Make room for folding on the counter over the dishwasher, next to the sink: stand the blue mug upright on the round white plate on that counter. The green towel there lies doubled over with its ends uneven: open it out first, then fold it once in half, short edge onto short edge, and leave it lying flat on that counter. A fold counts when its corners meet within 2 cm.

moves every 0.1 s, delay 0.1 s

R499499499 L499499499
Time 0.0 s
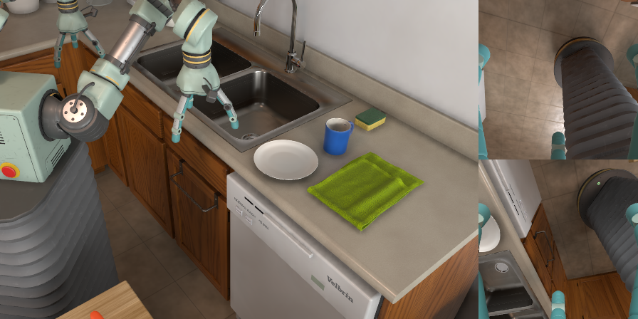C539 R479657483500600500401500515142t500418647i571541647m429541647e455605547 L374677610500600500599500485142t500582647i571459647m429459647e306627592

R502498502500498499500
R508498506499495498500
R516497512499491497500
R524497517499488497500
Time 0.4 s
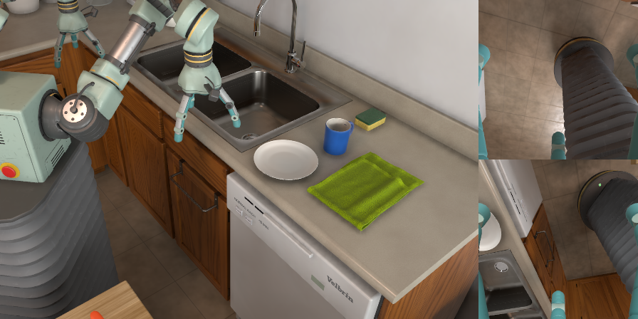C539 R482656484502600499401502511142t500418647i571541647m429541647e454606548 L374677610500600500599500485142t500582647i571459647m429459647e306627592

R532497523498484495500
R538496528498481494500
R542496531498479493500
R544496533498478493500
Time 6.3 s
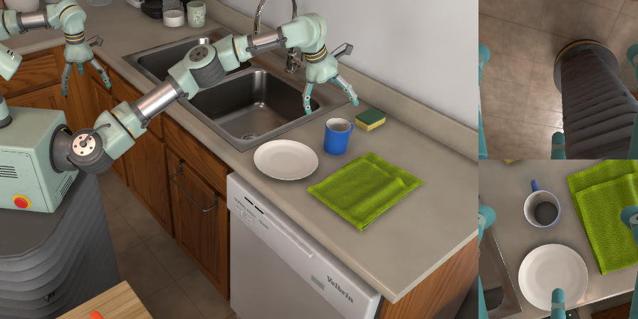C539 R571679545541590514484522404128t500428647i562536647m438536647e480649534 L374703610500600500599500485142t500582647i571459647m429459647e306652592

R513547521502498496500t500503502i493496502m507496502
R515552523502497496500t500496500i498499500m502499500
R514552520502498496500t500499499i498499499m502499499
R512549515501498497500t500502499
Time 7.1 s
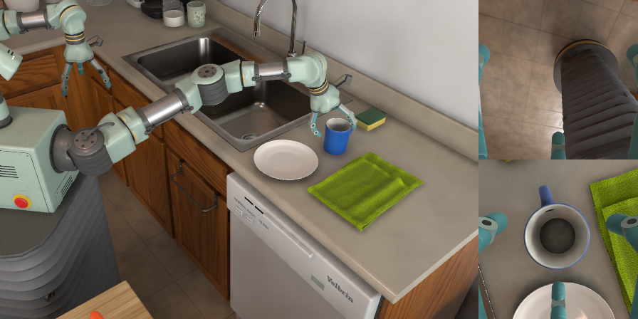C539 R580710556545588517489524404094t500442648i546527648m454527648e483669541 L374703610500600500599500485142t500582647i571459647m429459647e306652592

R501517500t500492499i511506499m489506499
hold
hold
hold
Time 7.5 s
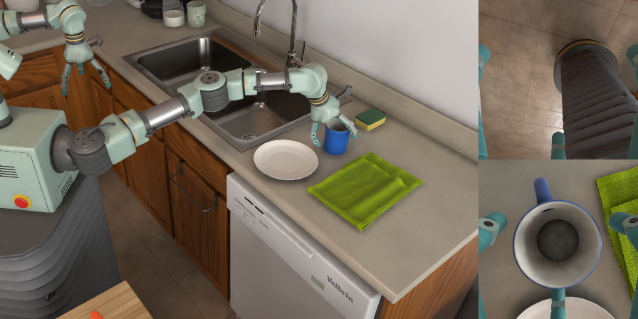C539 R581716556545588517489524404115t500434647i557533647m443533647e484671541 L374703610500600500599500485142t500582647i571459647m429459647e306652592

R498498499
hold
Rt500512500i493496500m507496500
Rt500516500i490494500m510494500
Rt500512500i490494500m510494500
Ri490494500m510494500
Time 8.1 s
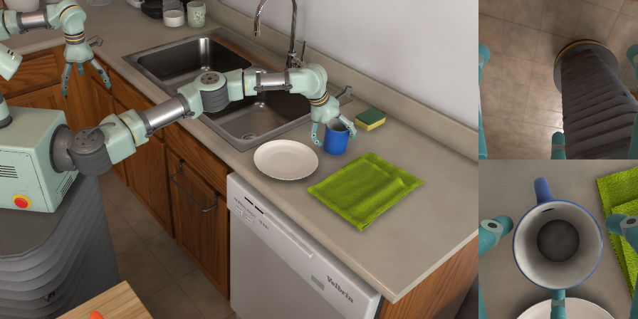C539 R581717556545588517489524404096t500447647i550529647m450529647e484671541 L374703610500600500599500485142t500582647i571459647m429459647e306652592

Ri490494500m510494500
Rt500503500i490494500m510494500
Rt500506500i500500499m504498500
Rt500499500i499500500 L499499499
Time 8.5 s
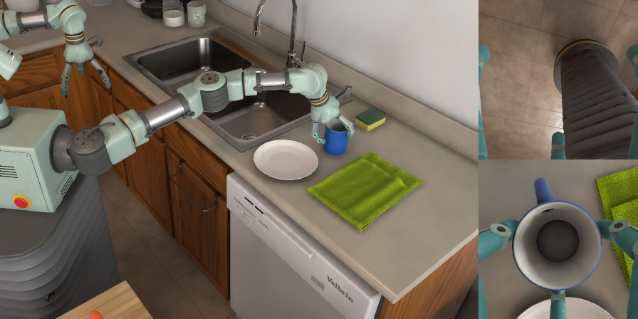C539 R581716556545588517489524404080t500449647i541524647m461522647e484671541 L374703610500600500599500485142t500582647i571459647m429459647e306652592

Rt500506499i491494498m508496498
Rt500512498i481488496m516490496
Rt500518497i476485494m521487494
Ri478486494
Rm519489495
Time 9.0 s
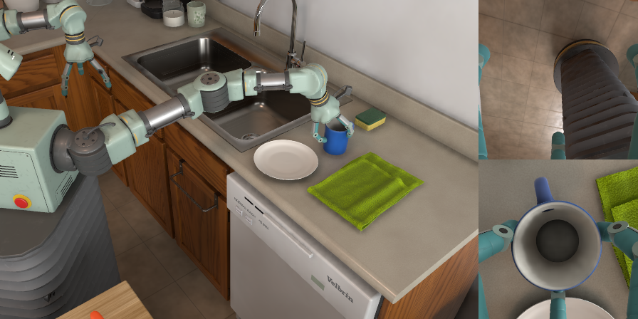C539 R581717556545588517489524404076t500450646i540524646m464520646e484671541 L374703610500600500599500485142t500582647i571459647m429459647e306652592

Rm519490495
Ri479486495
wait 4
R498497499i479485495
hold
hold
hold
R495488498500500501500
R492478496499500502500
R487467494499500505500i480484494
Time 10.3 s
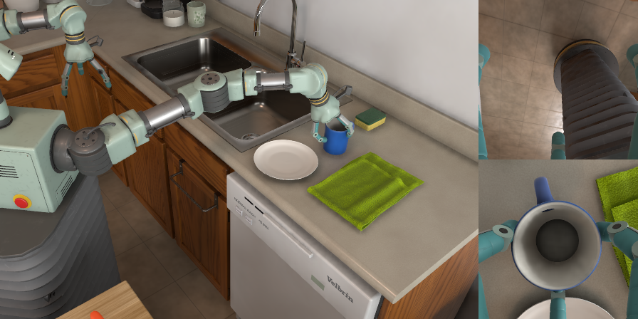C539 R580715556545588517489524403074t500450646i539524646m465520646e484670540 L374703610500600500599500485142t500582647i571459647m429459647e306652592

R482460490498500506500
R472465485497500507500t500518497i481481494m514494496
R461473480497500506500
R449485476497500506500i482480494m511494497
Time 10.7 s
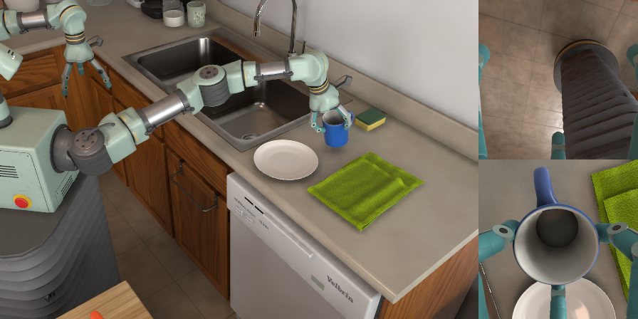C539 R574705553538591515488521403071t500450646i539524646m470518645e481662541 L374703610500600500599500485142t500582647i571459647m429459647e306652592

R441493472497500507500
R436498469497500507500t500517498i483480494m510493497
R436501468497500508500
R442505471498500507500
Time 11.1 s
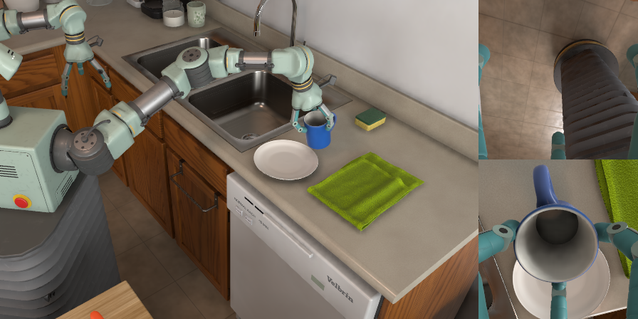C539 R556703545532594512486517402071t500450646i539523646m470518645e467655554 L374703610500600500599500485142t500582647i571459647m429459647e306652592

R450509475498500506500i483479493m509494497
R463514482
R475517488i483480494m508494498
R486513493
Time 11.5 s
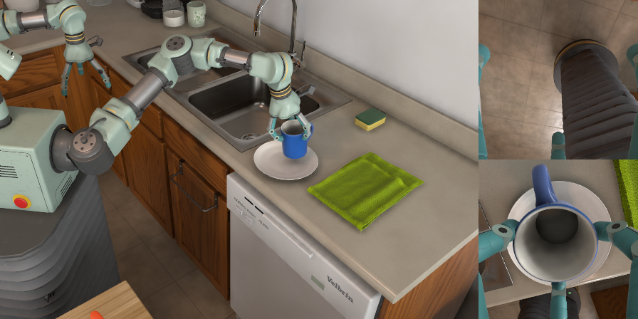C539 R541707538526596511485515402071t500449647i540522646m470518645e460652559 L374703610500600500599500485142t500582647i571459647m429459647e306652592

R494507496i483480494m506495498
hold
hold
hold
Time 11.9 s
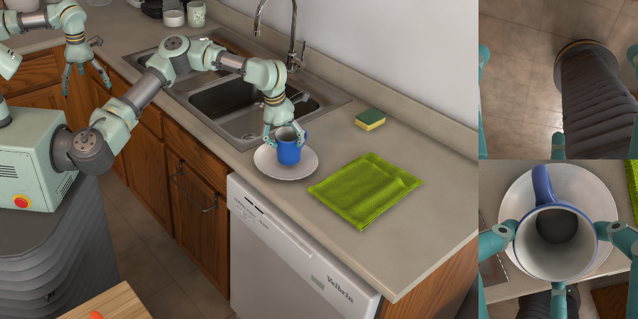C539 R539710537526596510485514402071t500449647i540522646m470518645e459653559 L374703610500600500599500485142t500582647i571459647m429459647e306652592

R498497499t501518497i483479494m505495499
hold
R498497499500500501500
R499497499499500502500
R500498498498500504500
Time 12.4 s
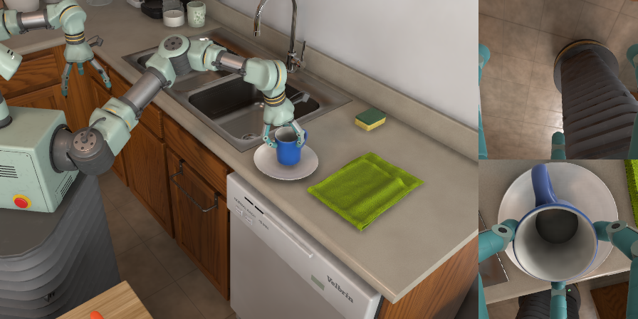C539 R538710537525596510485514402072t500449647i540522647m470518646e460652559 L374703610500600500599500485142t500582647i571459647m429459647e306652592

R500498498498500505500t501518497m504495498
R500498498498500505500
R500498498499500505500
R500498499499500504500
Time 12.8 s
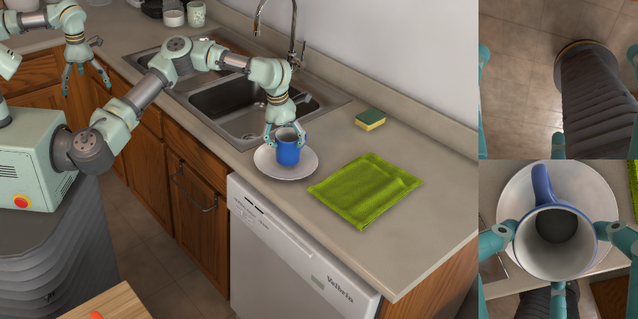C539 R539710537520598508484511402072t500449646i539522647m470517645e462652557 L374703610500600500599500485142t500582647i571459647m429459647e306652592

R499500499t501518497i482480493m503495499
R499501499
R498503498
R498503498500500500500
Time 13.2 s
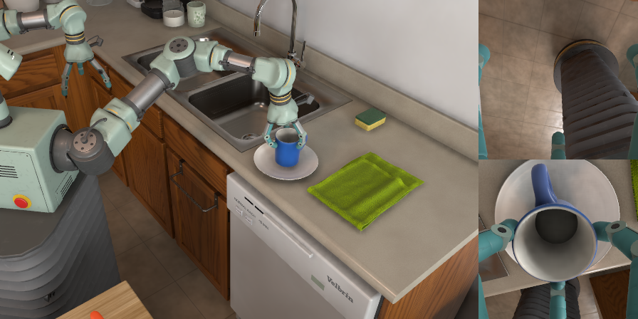C539 R539711537517598507484510402072t500448646i539522646m469517646e463653556 L374703610500600500599500485142t500582647i571459647m429459647e306652592

R498503499
R499503499
R499503499
R498497499
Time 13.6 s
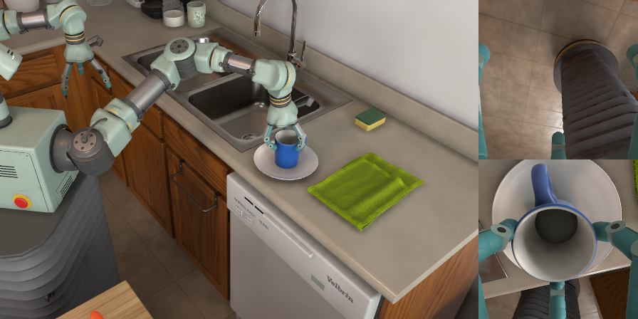C539 R539712537516598507484510402072t500448646i539522646m469516645e463654557 L374703610500600500599500485142t500582647i571459647m429459647e306652592

hold
hold
R499497499
hold
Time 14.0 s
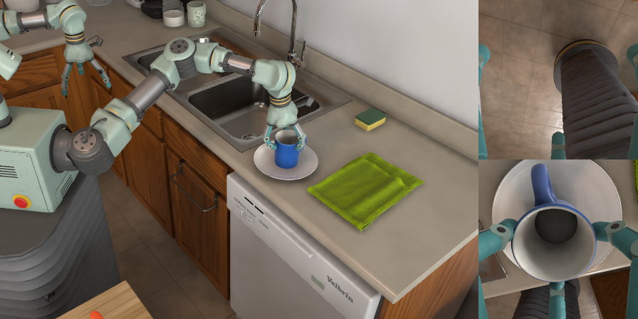C539 R539712536516598507484509402072t500448646i539522646m469516645e463654557 L374703610500600500599500485142t500582647i571459647m429459647e306652592

hold
R499498499t501514498i487485496m503497499
Rt500505500i496495499m501499500
Rt500499500i501500500m499500500
Rt500498500i502501500m498501500
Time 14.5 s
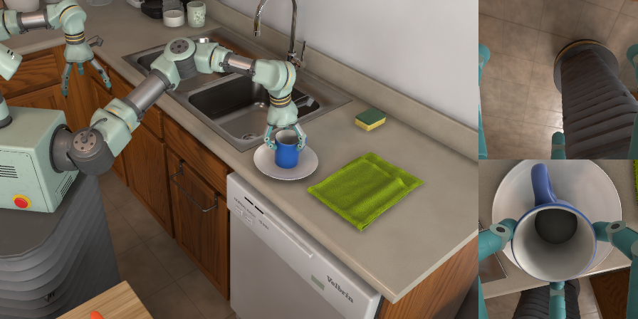C539 R539712536516598507484509402074t500447646i540523646m468516646e463654557 L374703610500600500599500485142t500582647i571459647m429459647e306652592

Rt500497500i503501500m497502500
Rt500496500i503502500m496502500
Rt500489500i511506500m482511501
Rt500491500i511507500m482512501
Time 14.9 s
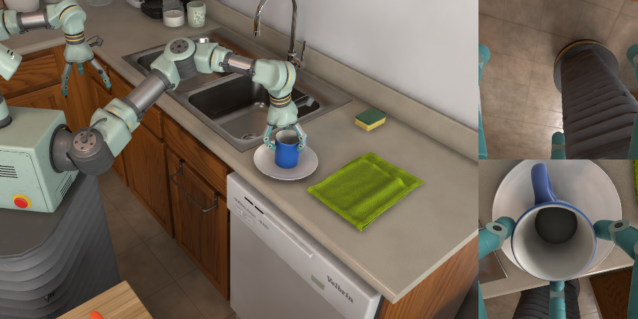C539 R539712536516598507484510402087t500440646i545525646m462520646e463654557 L374703610500600500599500485142t500582647i571459647m429459647e306652592

Rt500497500m486510500
Rt500503500
Ri501501500
hold
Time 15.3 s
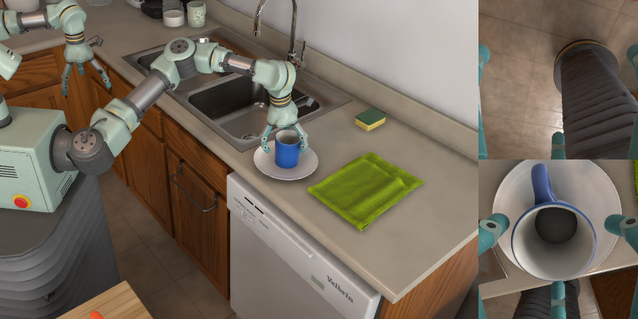C539 R539712536516598507484510402106t500439646i553530646m447530646e463654557 L374703610500600500599500485142t500582647i571459647m429459647e306652592

Rm499501500
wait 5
R499499499
hold
hold
R499489499t500498500i502501500m498501500
R499479499
R499465499
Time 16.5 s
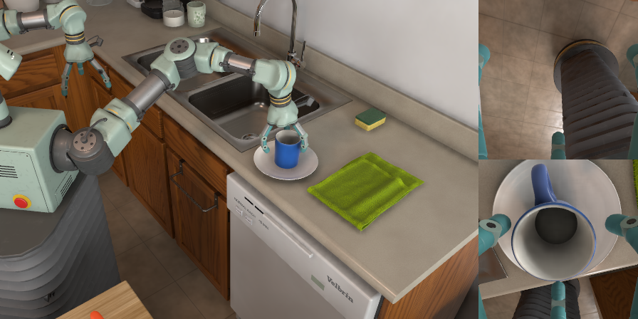C539 R539710537516598507484510402108t500438646i554531646m446531646e463652556 L374703610500600500599500485142t500582647i571459647m429459647e306652592

R499456499
R501450498500501500500
R504450496500503500500
R510461493502509498500
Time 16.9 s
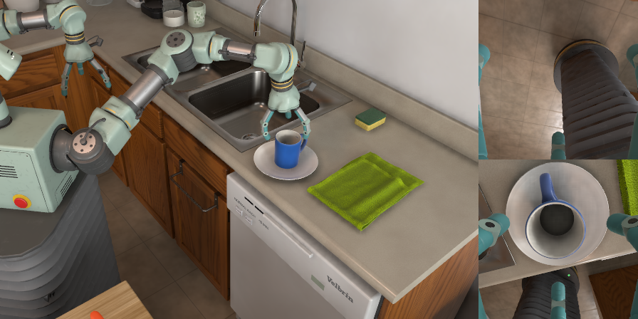C539 R540696536516598507483510402109t500437646i554531646m446531646e463644552 L374703610500600500599500485142t500582647i571459647m429459647e306652592

R515474490504515496500
R520487487506519494500
R523493486507521493500
R524496485507522492500
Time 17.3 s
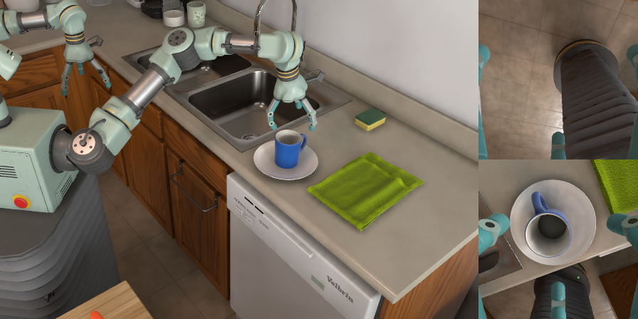C539 R546690533523597508466516407109t500437646i554531646m446531646e466644548 L374703610500600500599500485142t500582647i571459647m429459647e306652592

R525497485506522492500
R525497485506522493500
R525497485506522493500
R525497485507522493500
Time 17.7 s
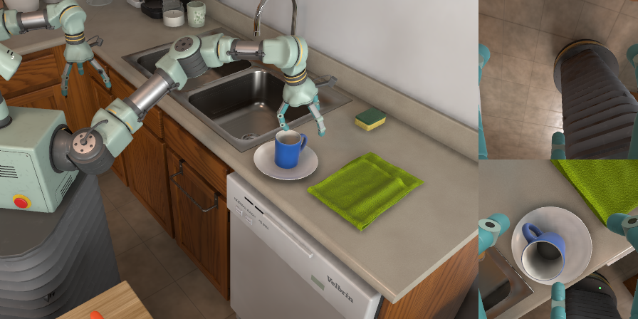C539 R555689528533594507446525420109t500437646i554531646m446531646e471649547 L374703610500600500599500485142t500582647i571459647m429459647e306652592

R524498485507522493500
R524499485507522492500
R525500485506522492500
R526504485506522493500
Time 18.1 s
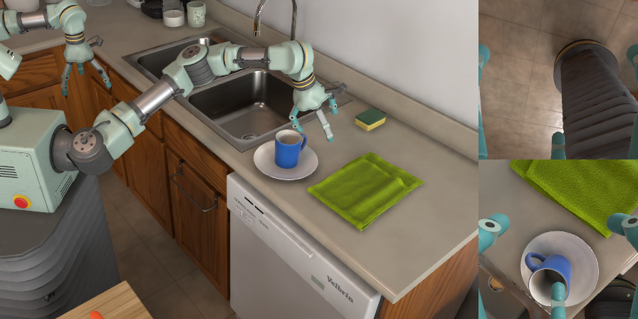C539 R563689523542591505430536438109t500437646i554531646m446531646e475655545 L374703610500600500599500485142t500582647i571459647m429459647e306652592

R527507484506522493500
R527510484507522493500
R527512484507522492500
R527513484507522492500
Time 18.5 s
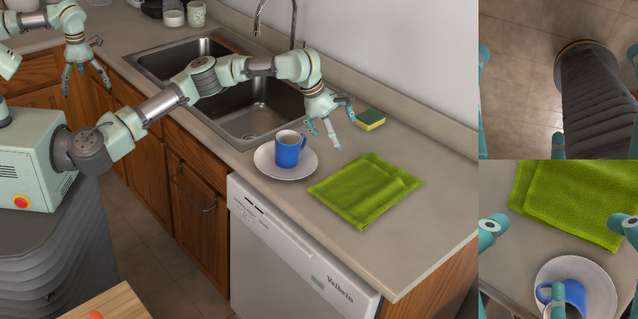C539 R573692518550587499421545459109t500437646i554531646m446531646e481663542 L374703610500600500599500485142t500582647i571459647m429459647e306652592

R527513484506522492500
R527512485506522493500
R527513484507522493500
R526513485507522493500
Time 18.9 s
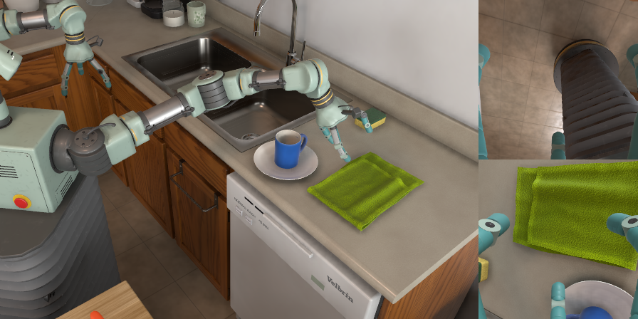C539 R582697513556583492417554483109t500437646i554531646m446531646e486671537 L374703610500600500599500485142t500582647i571459647m429459647e306652592

R525514485507521493500
R522518487506520493500
R519524488505518494500
R516531490505517495500
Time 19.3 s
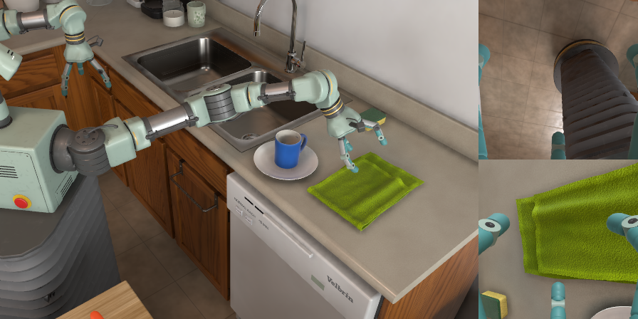C539 R590703508559579484421560506109t500437646i554531646m446531646e490678532 L374703610500600500599500485142t500582647i571459647m429459647e306652592

R514535492505516495500
R512537492504515495500
R510536493504513495500
R508531494503511496500
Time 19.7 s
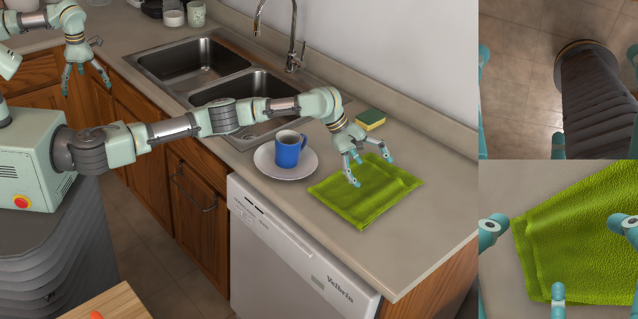C539 R595715506560577477426564522109t500437646i554531646m446531646e492686528 L374703610500600500599500485142t500582647i571459647m429459647e306652592

R506525495503509497500
R503515497502506498500
hold
hold
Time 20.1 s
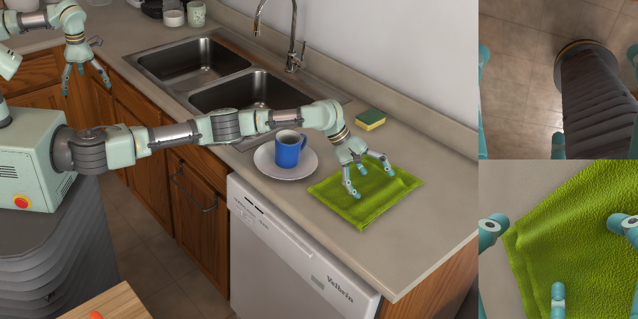C539 R597722505560576474430566529109t500437646i554531646m446531646e493691526 L374703610500600500599500485142t500582647i571459647m429459647e306652592

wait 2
R498499499
R498501498
R498502499
R498503499
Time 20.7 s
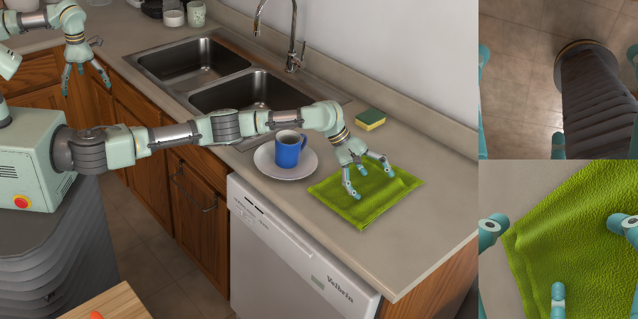C539 R597723504560576474430565530109t500437646i554531646m446531646e493691526 L374703610500600500599500485142t500582647i571459647m429459647e306652592

R498503499
R498504499
R498503499
R498503499
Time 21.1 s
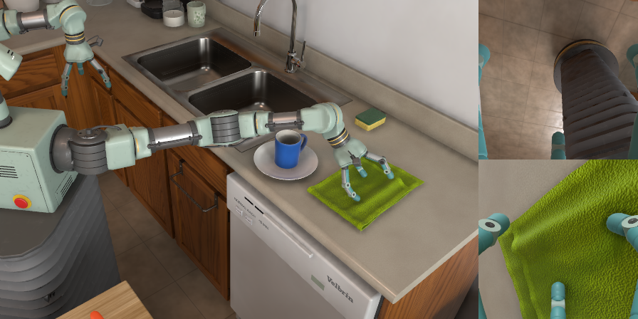C539 R597725504560576474430565530109t500437646i554531646m446531646e492692526 L374703610500600500599500485142t500582647i571459647m429459647e306652592

R498503499
R498504499
R498504499
R499498499
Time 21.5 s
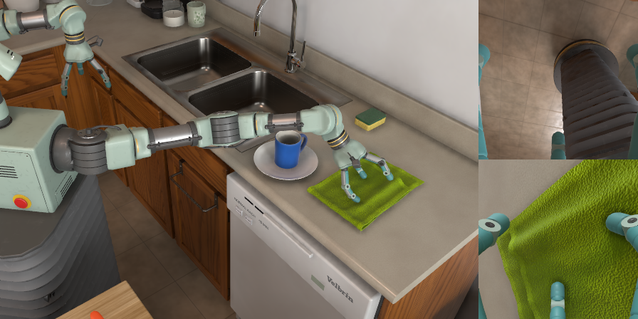C539 R597726504560576474430566529109t500437646i554530646m445530646e492693526 L374703610500600500599500485142t500582647i571459647m429459647e306652592

R499497499i501503500m500503500
hold
hold
Ri500503500
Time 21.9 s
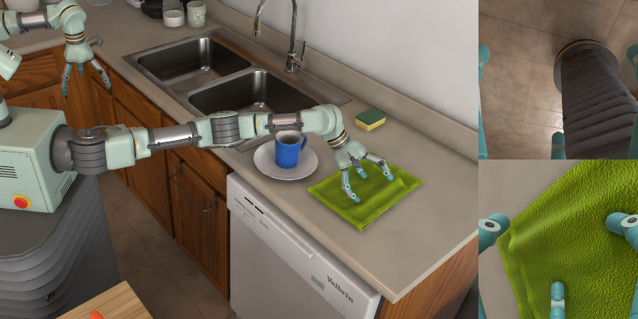C539 R597725504560576474430565530109t500437646i554531646m446531646e492692526 L374703610500600500599500485142t500582647i571459647m429459647e306652592

hold
Rm500502500
R498500499
Ri501502500
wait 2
Rm500503500
R499500500
R499500503500497500500i501503501m500503501
R498500506500494500500
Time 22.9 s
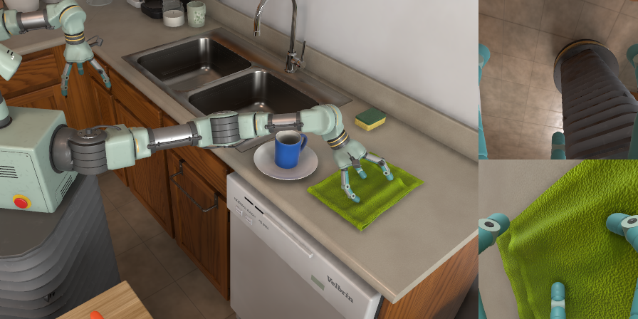C539 R597725504560576474430566529109t500437646i554531647m446531646e492693526 L374703610500600500599500485142t500582647i571459647m429459647e306652592

R498500509500490500500
R498501512501487500500m499503500
R499501514501485500500
R499501516501483500500m498504499
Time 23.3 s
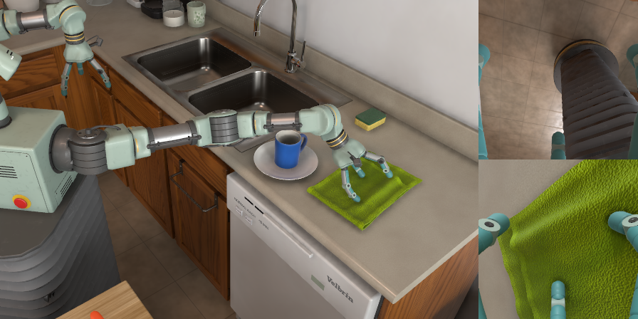C539 R597725507562576481427565522110t500437646i556532647m447531648e491692529 L374703610500600500599500485142t500582647i571459647m429459647e306652592

R499500518500482500500i498502499
R499500520501480499500
R499500521501479499500i497502499
R499500521501478499500m497504499
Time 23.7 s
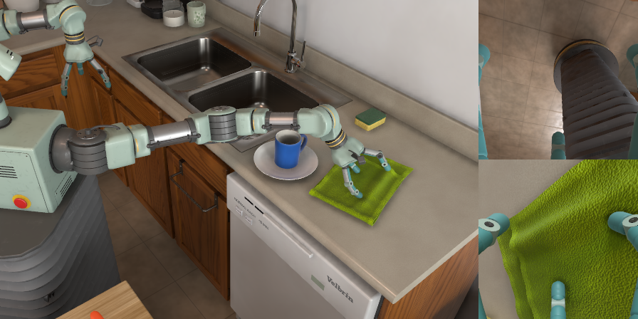C539 R597725513565576494424565507110t500437646i556532646m446531647e491691531 L374703610500600500599500485142t500582647i571459647m429459647e306652592

R498500521500478500500
R498500521501478500500
R498500521501479500500
R498500521501479499500i498501501
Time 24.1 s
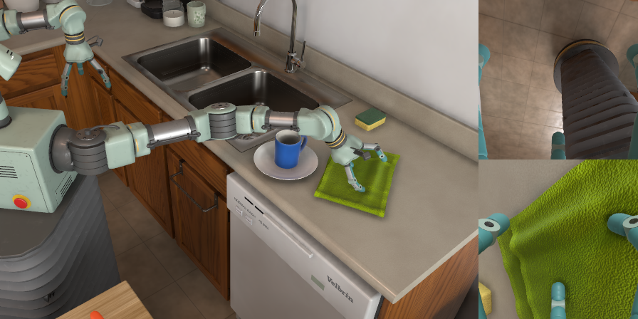C539 R597726520564576509425565489110t500437646i555532646m445531646e491688530 L374703610500600500599500485142t500582647i571459647m429459647e306652592

R498500520500480499500
R498500519500482499500
R498500517501484500500
R499500515501485500500
